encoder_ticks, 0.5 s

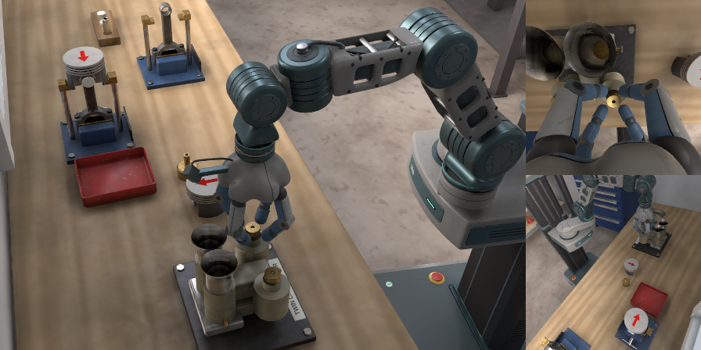R joints -60 48 28 73 1 79 141, 576 234 133, 0 0 -100, -64 -77 0, 34, tips 0 -26 157, 27 0 157, 0 26 157, -27 0 158. Torso joints 537. Camera 712 950 875, -16 -74 -65, -98 18 3
1365,2594,2367,2876,2060,2949,3649,34,0,-26,157,27,0,157,0,26,157,-27,0,158,537

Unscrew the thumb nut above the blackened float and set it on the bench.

1364,2594,2367,2876,2061,2950,3661,24,0,-21,157,22,0,157,0,22,157,-22,0,158,537
